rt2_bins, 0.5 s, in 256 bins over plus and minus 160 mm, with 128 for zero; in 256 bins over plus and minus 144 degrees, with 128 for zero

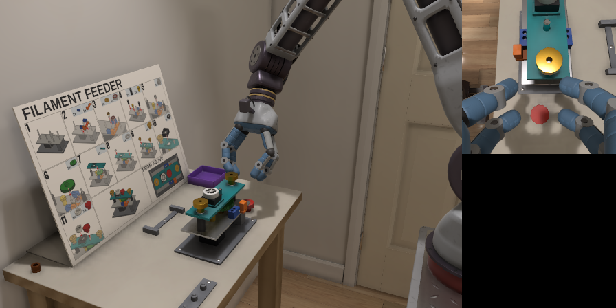R 750 -35 104, 0 54 -84, 100 0 0, 40, tips 18 -28 147, 18 28 147, -18 27 147, -18 -28 147. Base. Camera 396 762 495, 41 -83 -37, -90 -44 -1

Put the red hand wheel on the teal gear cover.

0 128 128 109 128 128 128 175 128 128 128 128 128 128 128 128 128 128 128 128 128 128 128
